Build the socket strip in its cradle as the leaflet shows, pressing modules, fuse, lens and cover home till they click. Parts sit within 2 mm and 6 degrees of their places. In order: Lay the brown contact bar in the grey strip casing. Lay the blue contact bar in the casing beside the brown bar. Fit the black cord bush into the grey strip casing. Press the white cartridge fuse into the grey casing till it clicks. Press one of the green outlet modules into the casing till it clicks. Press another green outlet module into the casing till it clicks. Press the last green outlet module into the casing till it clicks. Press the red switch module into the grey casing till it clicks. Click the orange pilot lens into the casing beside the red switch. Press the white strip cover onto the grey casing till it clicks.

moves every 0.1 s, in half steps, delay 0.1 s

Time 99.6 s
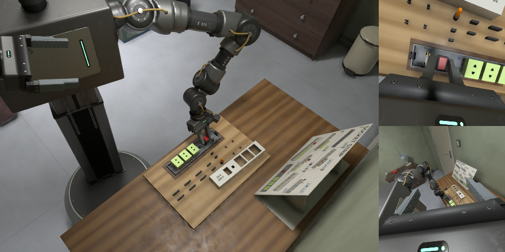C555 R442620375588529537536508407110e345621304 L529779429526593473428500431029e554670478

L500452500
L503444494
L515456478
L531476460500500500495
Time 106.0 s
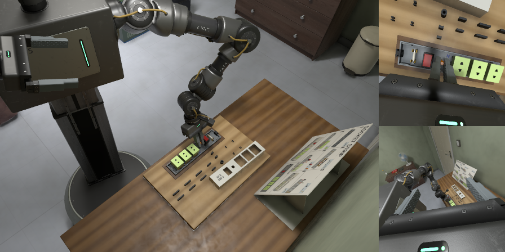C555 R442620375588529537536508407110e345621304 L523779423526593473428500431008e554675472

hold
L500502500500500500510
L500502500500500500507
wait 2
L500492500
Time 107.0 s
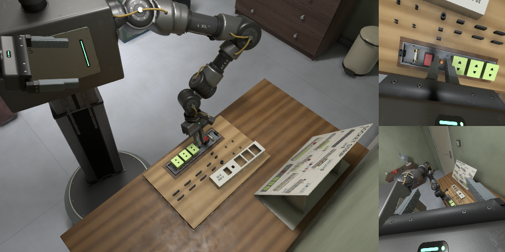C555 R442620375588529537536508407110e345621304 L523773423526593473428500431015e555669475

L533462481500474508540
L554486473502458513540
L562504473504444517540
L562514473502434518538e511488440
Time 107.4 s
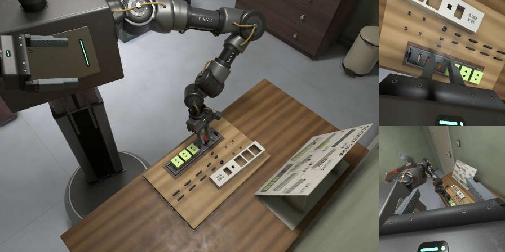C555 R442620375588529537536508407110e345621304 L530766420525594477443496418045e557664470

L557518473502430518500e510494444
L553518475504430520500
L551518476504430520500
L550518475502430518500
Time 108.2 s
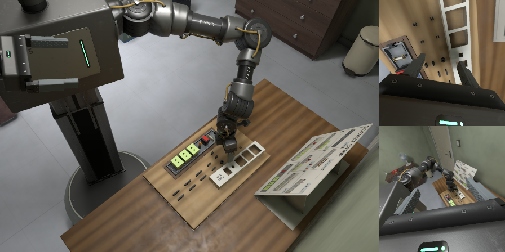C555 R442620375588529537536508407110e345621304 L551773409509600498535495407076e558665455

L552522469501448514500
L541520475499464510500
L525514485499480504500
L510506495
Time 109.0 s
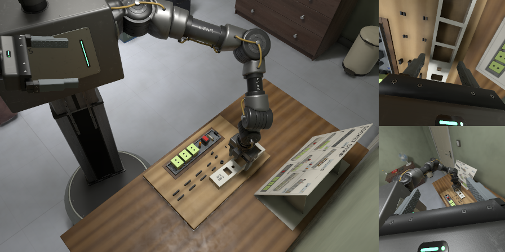C555 R442620375588529537536508407110e345621304 L561778403500600500565500424076e557668449

L500522500
L500530500500502500500
L499532501
L499524501500502500500
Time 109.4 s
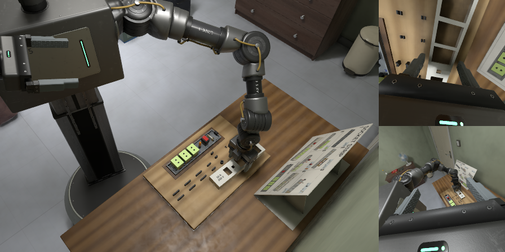C555 R442620375588529537536508407110e345621304 L561782403500600500565500424076e557670447

L500514500500502500460
L500506500500500500460
L500502500500500500460
L500500500500500500460
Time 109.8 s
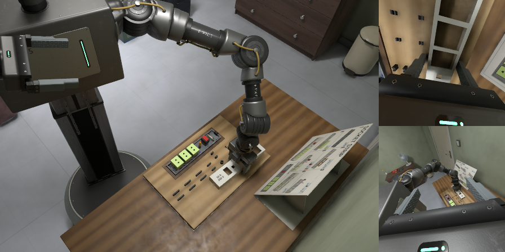C555 R442620375588529537536508407110e345621304 L561785403500600500564500423059e556671446

L500498500500500500490
L500498500500500500490
L500496500500500500490
L500482500
L496464502
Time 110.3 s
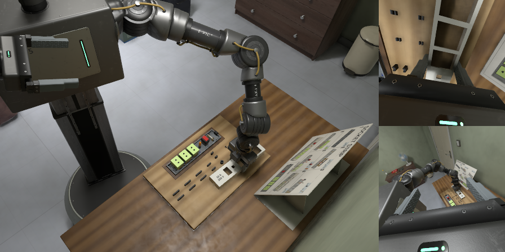C555 R442620375588529537536508407110e345621304 L561784403500600500564500423058e556671447

L475450510
L450448517
L436462523500506500500
L433478523500516500500
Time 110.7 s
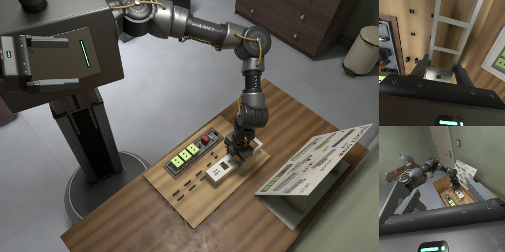C555 R442620375588529537536508407110e345621304 L553775406500600500563500422057e558666453

L446490518500536500500
L457494515501556501500
L468496511501566501500e501492499
L472498510500568500500e501492499
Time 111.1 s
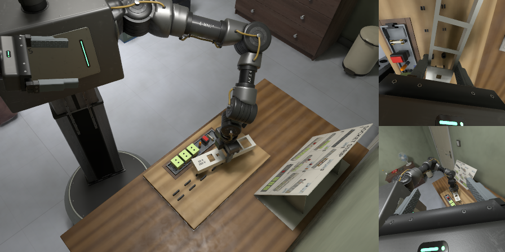C555 R442620375588529537536508407110e345621304 L544773409500600500534500406057e558665455

L474498508499568501500e501494499
L474498508499568501500
L478496507500566500500
L479496508500568500500
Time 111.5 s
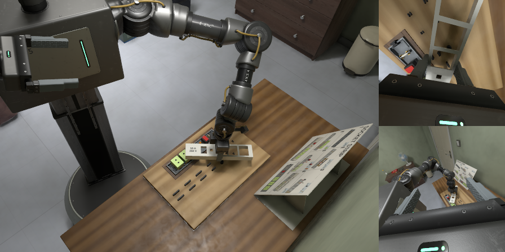C555 R442620375588529537536508407110e345621304 L539773411500600500488500401057e558664454

L479498508500568500500
L479498508500568500500
L479498508500566500500
L478496507500568500500
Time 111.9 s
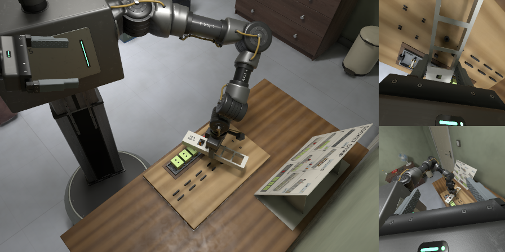C555 R442620375588529537536508407110e345621304 L535772412500600500444500417057e558664454

L478496507500568500500e501494493
L480498507500568500500e501494490
L480498507500568500500
L480498507500566500500
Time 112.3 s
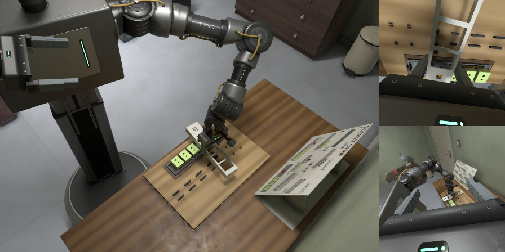C555 R442620375588529537536508407110e345621304 L531772414500600500412500452057e559663453

L479496508500568500500
L479498508500568500500
L478498507501568501500
L476498508501568501500
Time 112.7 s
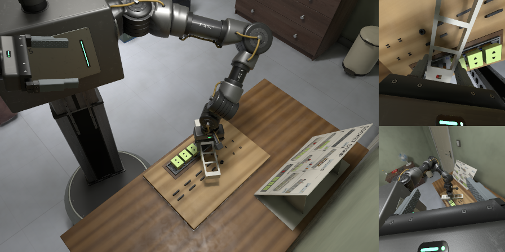C555 R442620375588529537536508407110e345621304 L527772415500600500400500498057e559664452

L476498508500568500500e501496490
L475498510499568501500
L474498508499568501500
L469498510500568500500
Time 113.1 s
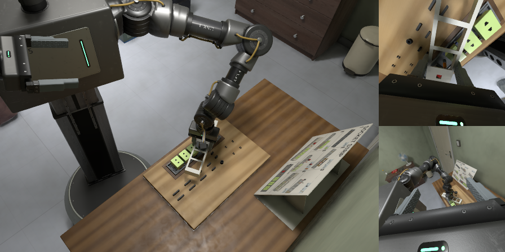C555 R442620375588529537536508407110e345621304 L522771417500600500410500543057e558664451

L469500510500562500500
L471502511500552500500
L481504509500530500500
L492502503500512500500
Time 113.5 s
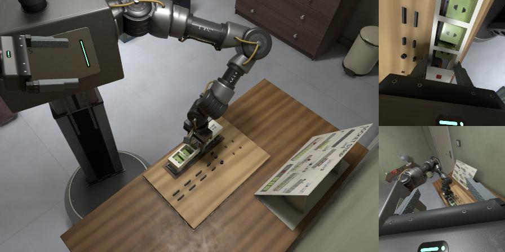C555 R442620375588529537536508407110e345621304 L517772419500600500431500572057e558665449

hold
hold
hold
L500504500499500501500
L501510501497500503500
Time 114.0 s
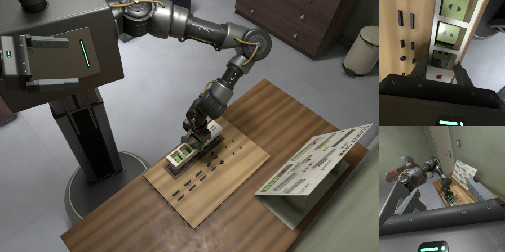C555 R442620375588529537536508407110e345621304 L517772419500600500431500573057e558666449

L501520501
L501526501
L501526501
L500522500
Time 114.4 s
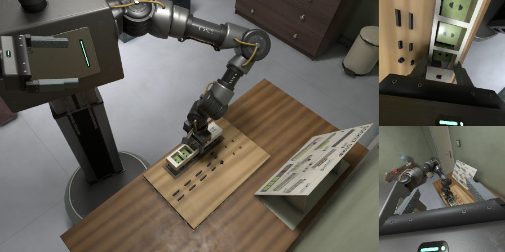C555 R442620375588529537536508407110e345621304 L517776419498600499431500573057e557668450

L500518500
L499512499
L499506499
L496502499
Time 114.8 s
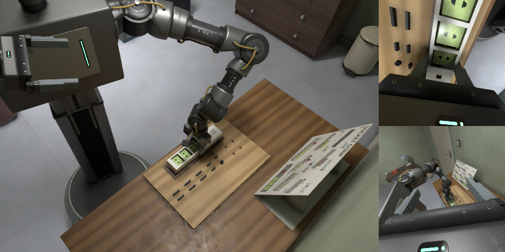C555 R442620375588529537536508407110e345621304 L517779419499600499431500573058e557670449

L494502497
L493500496
L497500497
L501500501
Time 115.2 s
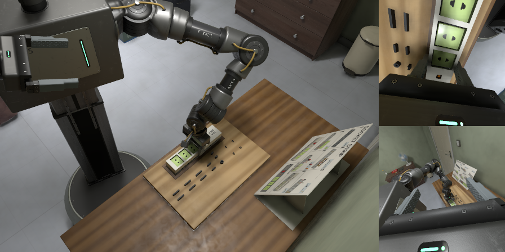C555 R442620375588529537536508407110e345621304 L516780418499600499431500573057e557670448

L504500504
L505498507
L503498503
L500500500
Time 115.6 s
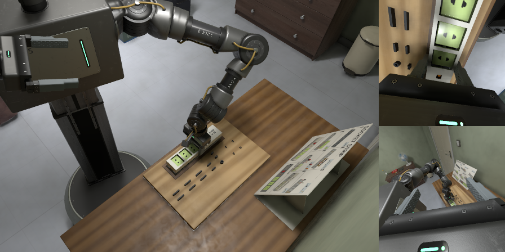C555 R442620375588529537536508407110e345621304 L517780419498600499431500573057e557670450

hold
hold
hold
L499504499501500499500
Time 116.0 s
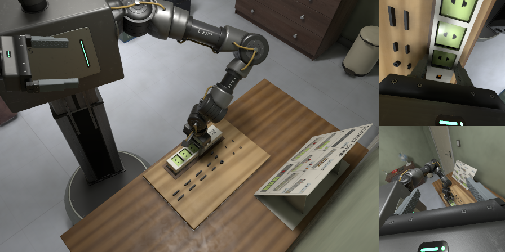C555 R442620375588529537536508407110e345621304 L517780419499600499431500573057e557670450

L499508499503500497500
L499508499
L499504499
L497504497
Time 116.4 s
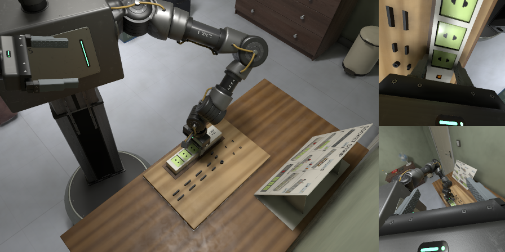C555 R442620375588529537536508407110e345621304 L517781419500600500431500573057e556671448

hold
L499508499
L500506500
hold
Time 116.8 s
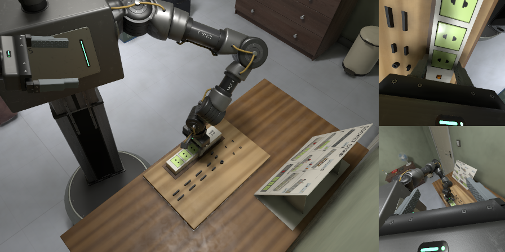C555 R442620375588529537536508407110e345621304 L517781419500600500431500573057e556672447

hold
hold
L500506500
L500510500
L500514500
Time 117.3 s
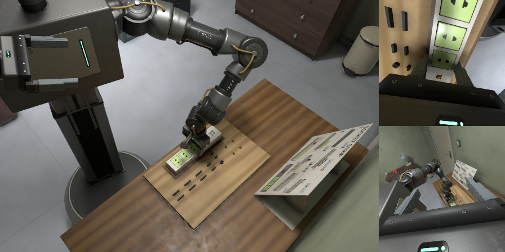C555 R442620375588529537536508407110e345621304 L517781419500600500431500573057e556672447

L500516500
L500520500e498506490
hold
hold
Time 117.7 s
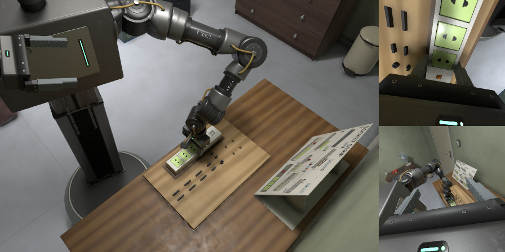C555 R442620375588529537536508407110e345621304 L517782419500600500431500573058e556671447

L500514500
L500510500
L500504500
hold
L500502500
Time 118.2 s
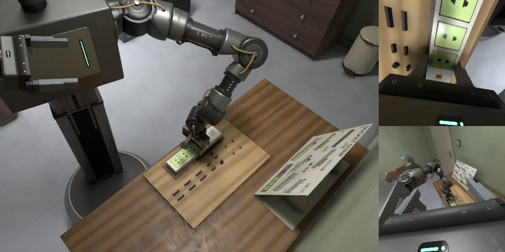C555 R442620375588529537536508407110e345621304 L517782419500600500431500573057e556671447

hold
hold
L500504500500500500515
hold
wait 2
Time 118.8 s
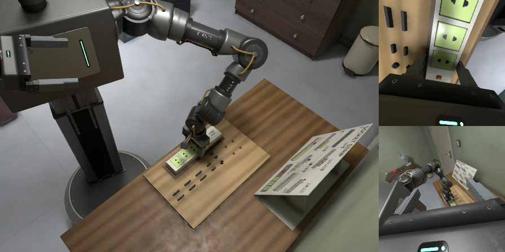C555 R442620375588529537536508407110e345621304 L517782419500600500431500573072e556672446

L500492500
L500474500
L503452503499500501538
L509430508496500504500
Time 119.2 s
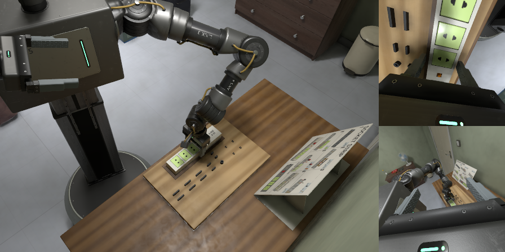C555 R442620375588529537536508407110e345621304 L517778419500600500431500573087e557669448

L518418519492500509500
L531424531485500516500
L542438543478500524500
L549450547474500528500
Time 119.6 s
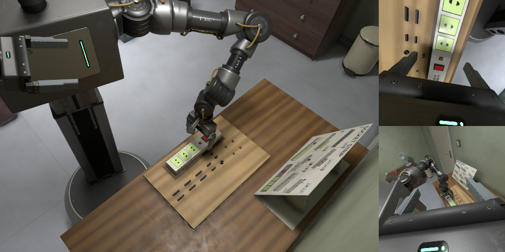C555 R442620375588529537536508407110e345621304 L522763424490599491431500573110e558656472

L548458546473500527500
L540466536480500519500
L530476527486500512500
L513488512
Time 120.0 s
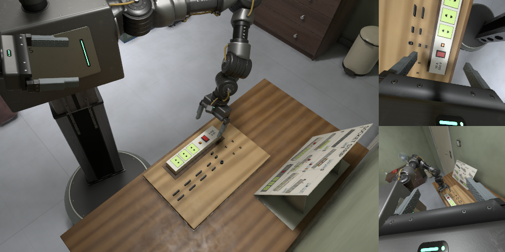C555 R442620375588529537536508407110e345621304 L531756432476594477431501573110e552649494

L504496504
hold
hold
hold
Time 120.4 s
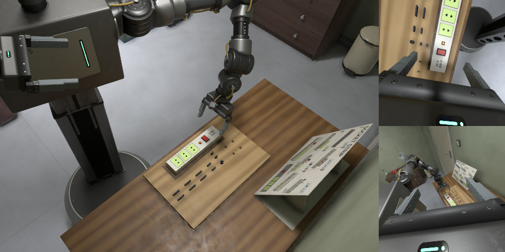C555 R442620375588529537536508407110e345621304 L531755432475594476431501573110e551648495

hold
hold
hold
hold
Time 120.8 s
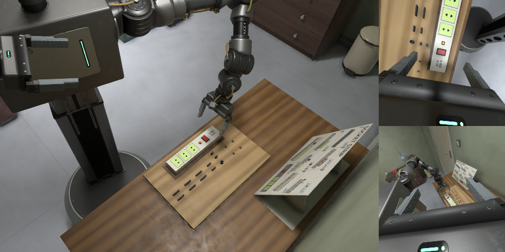C555 R442620375588529537536508407110e345621304 L531755432476594476431501573110e551648495

hold
hold
hold
hold
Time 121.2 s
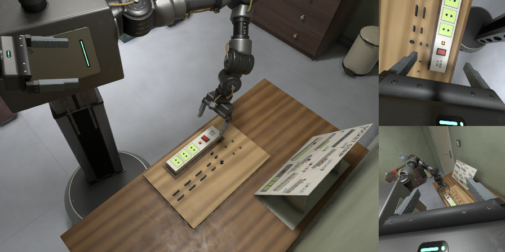C555 R442620375588529537536508407110e345621304 L531755433476594476431500573110e551648495

done
